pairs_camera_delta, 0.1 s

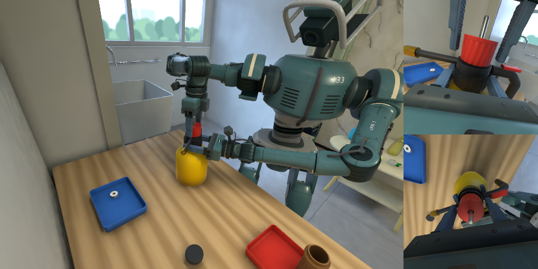R -28 -21 664, -7 87 49, 36 -44 82, 66. L -43 25 693, -97 -19 17, 24 -47 85, 67. Base. Camera 534, 7 -87 -50

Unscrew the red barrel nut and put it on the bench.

R: position x=+0 y=+0 z=+0 rotation rx=-0.1 ry=-0.1 rz=+0.1 grip=-40 | L: rotation rx=+0.0 ry=+0.0 rz=+0.0 grip=-10
